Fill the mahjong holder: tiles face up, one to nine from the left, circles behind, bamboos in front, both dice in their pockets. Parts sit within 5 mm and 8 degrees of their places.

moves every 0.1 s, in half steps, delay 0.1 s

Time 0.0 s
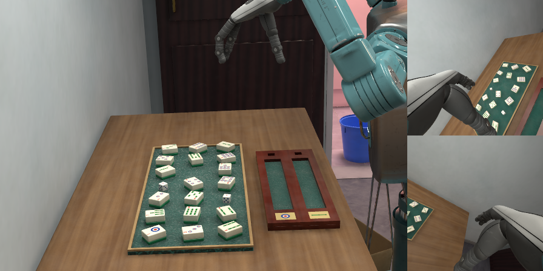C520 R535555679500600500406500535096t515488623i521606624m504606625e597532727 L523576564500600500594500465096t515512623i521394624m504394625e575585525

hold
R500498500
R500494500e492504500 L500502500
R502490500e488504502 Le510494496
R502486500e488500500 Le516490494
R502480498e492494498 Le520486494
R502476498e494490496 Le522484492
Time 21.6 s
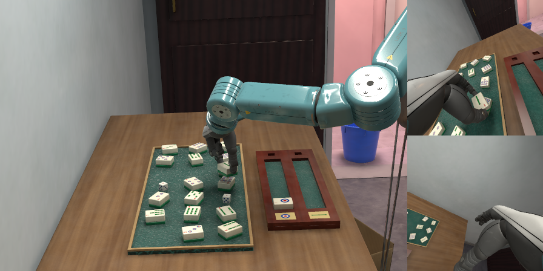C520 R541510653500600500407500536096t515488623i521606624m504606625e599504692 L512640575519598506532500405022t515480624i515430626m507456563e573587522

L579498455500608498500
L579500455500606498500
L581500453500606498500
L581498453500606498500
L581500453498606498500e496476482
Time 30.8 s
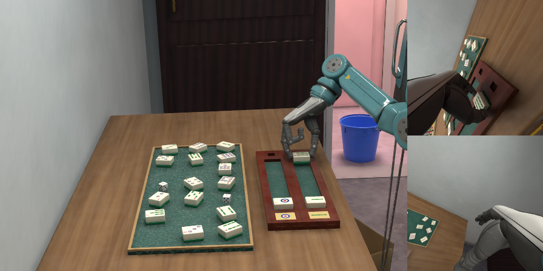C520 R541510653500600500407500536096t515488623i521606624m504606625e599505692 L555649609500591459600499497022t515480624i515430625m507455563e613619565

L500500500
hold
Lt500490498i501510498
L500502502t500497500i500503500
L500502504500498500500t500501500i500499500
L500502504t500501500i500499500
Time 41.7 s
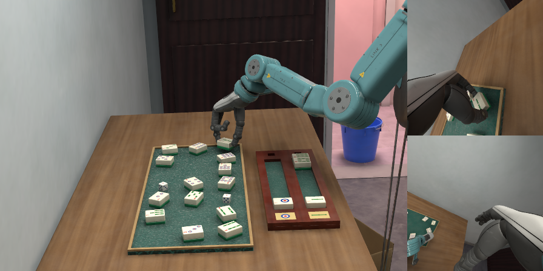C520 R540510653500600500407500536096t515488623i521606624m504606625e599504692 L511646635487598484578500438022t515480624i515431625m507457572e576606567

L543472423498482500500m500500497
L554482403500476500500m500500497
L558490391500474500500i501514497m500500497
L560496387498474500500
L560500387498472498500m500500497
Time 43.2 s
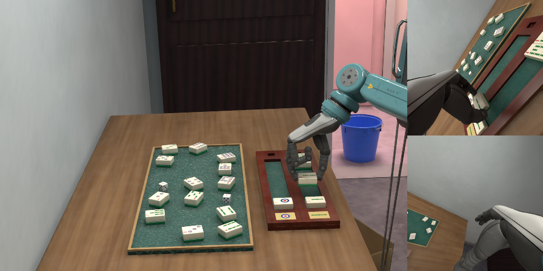C520 R541510653500600500407500536096t515488623i521606624m504606625e599505692 L553642558499598479600500497022t515480624i515430625m507455563e624595509

L504504492
hold
hold
L502510502498500498500
L502520502
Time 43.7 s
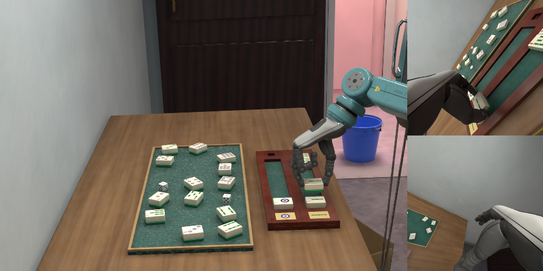C520 R541510653500600500407500536096t515488623i521606624m504606625e599505692 L553644557500598479600500498022t515480624i515430625m507455563e625595509

L502522502
L500520500
L500518498
L500514498
L500508498
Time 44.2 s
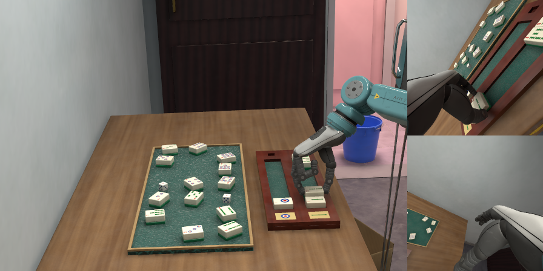C520 R541510653500600500407500536096t515488623i521606624m504606625e599505692 L553649557500598479600499498022t515480624i515430625m507455563e626596510

hold
hold
hold
L500500498t500493499i501507499
L500502498t500501500i500501500
Li500499500
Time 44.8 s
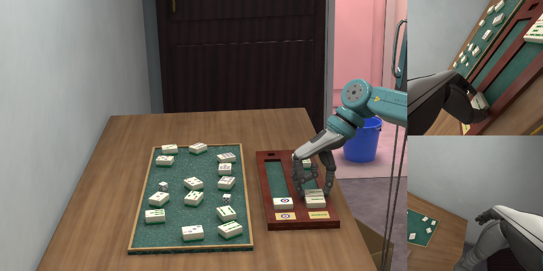C520 R541510653500600500407500536096t515488623i521606624m504606625e599505692 L553649556500598479600500498023t515481624i515429626m507455563e626596510

Lt500501500i500499500
L500496500t500502500i500498500
L498488500t500503500i500497500
L490476498t500508500i500490500m500501504e484492490
L474466494502498500500i500490500m500502507
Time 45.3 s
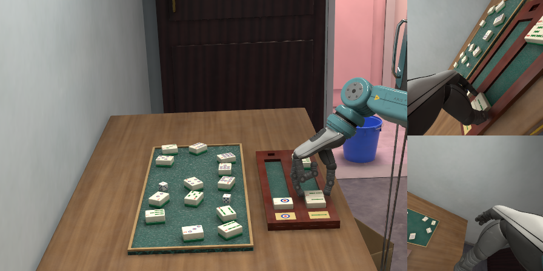C520 R541510653500600500407500536096t515488623i521606624m504606625e599504692 L553647556500598479600500498031t515485624i515424626m507456564e625595509

L438464489504496500500t500504500m500502507
L404470484506496500500m500500506
L378480478508496500500m500499505
L366488476510496500500
L362494477512494502500
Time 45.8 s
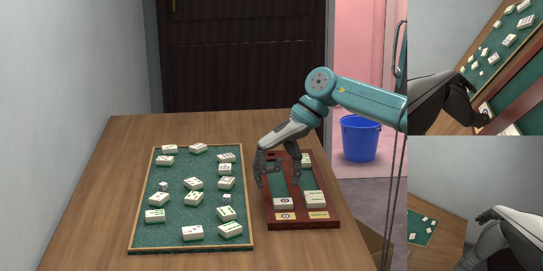C520 R540510653500600500407500536096t515488623i521606624m504606625e599504692 L527640552501599485600499502038t515489624i515417626m507457574e606596511

L362496477512494502500
L364498476510494502500
L364500476510496504500
L364502478510496504500
L368502478508496502500
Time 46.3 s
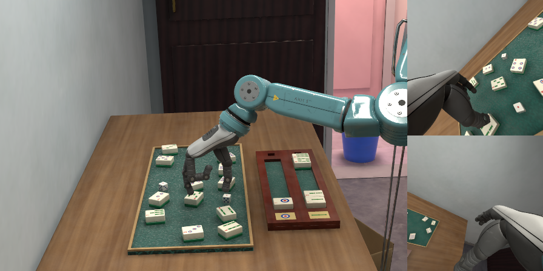C520 R541510653500600500407500536096t515488623i521606624m504606625e599504692 L490640546501600495600499507038t515489624i515417626m507457574e582595522

L386506482508496502500
L410510486506496504500
L444512491
L472512497500500502500
hold
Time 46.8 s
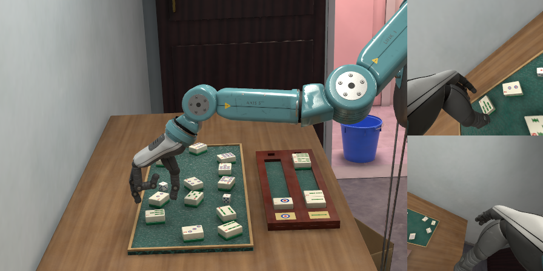C520 R541510653500600500407500536096t515488623i521606624m504606625e599504692 L470641543500600500600500509038t515489624i515417626m507457574e565589535

hold
L500502500
L500502500
L500504500t500497500i500502500
L500516500t500495500i500504500
L500528500i500504500
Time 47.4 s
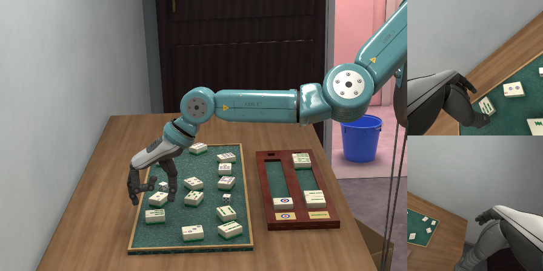C520 R541510653500600500407500536096t515488623i521606624m504606625e599504692 L469643543500600500600500509036t515488624i515418626m507457574e565589536

L500532500t500496500i500505500
L500530500t500496500i500505500
L500522500i500506500
L500514500t500496500i500506500
L498506500t500496500i500506500
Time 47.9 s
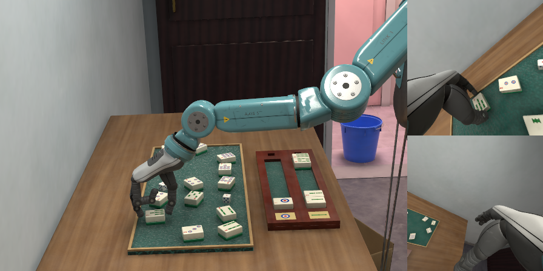C520 R541510653500600500407500536096t515488623i521606624m504606625e599504692 L469650543500600500600500509026t515482624i515426626m507457574e565590538

Lt500496500i500507500
L500492500t500497499i500504499
L502480500t501492499i501508498m500500498
L510470504t501487498i502512497m500500497
L522464514500502500500t501486498i502513497m500500497
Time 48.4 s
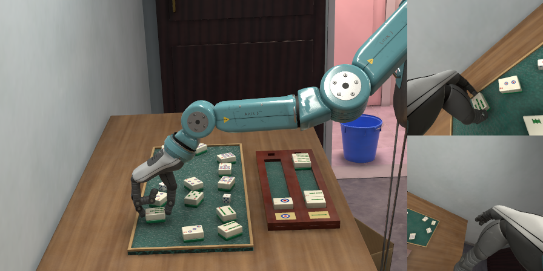C520 R540510653500600500407500536096t515488623i521606624m504606625e599504692 L469647543500600500600500509023t515481624i515430626m507456573e566590537

L553466531t501485497i502514496m500500497
L583472548500502500500m500500497
L605482564500504500500i501514497m500500497e573528451
L615490570500506500500t501486497m500500497e573526459
L619496572
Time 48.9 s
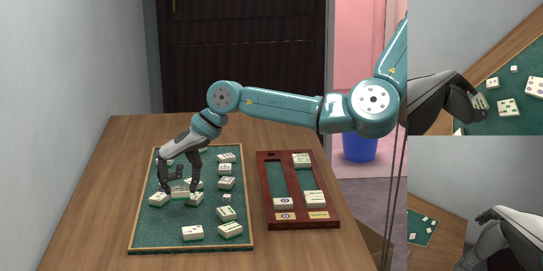C520 R541510653500600500407500536096t515488623i521606624m504606625e599505692 L489640554499600499600501506022t515480624i515430625m507456568e582597525

L619500572502504498500m500500497
L619502574502504498500
L619502574500506498500
L619502572500506498500m500499498
L619502572
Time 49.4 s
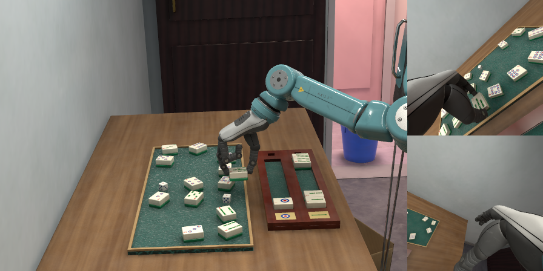C520 R541510653500600500407500536096t515488623i521606624m504606625e599505692 L520640573499600499600501502022t515480624i515430626m507456565e599604524

L619506574500504498500
L613508570500504498500e550524523
L597512560500504498500
L577512547500504498500
L549512529
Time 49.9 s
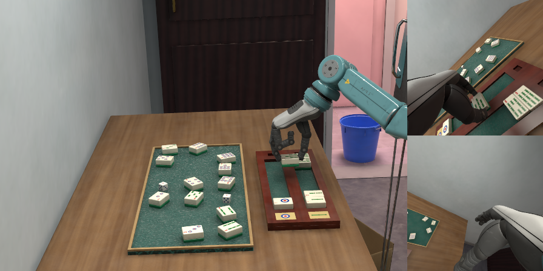C520 R541510653500600500407500536096t515488623i521606624m504606625e599504692 L549642591499600500600501499022t515480624i515430626m507455563e612610530

L524508516
L508504506
L502502502
hold
L500500500
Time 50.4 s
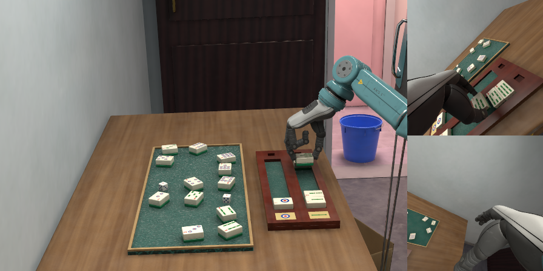C520 R541510653500600500407500536096t515488623i521606624m504606625e599504692 L554643594500600500600500498022t515480624i515430626m507455563e614611531

hold
L500508500500502500500
L500518502500502498500
L500522502500502498500t499486497
L500520502
L500516500
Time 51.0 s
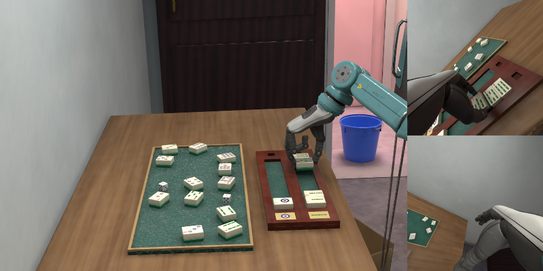C520 R541510653500600500407500536096t515488623i521606624m504606625e599504692 L554647594501600499600499497022t514479624i515430626m507455563e615611531

L500512502
L500508502
hold
Lt502487497
hold
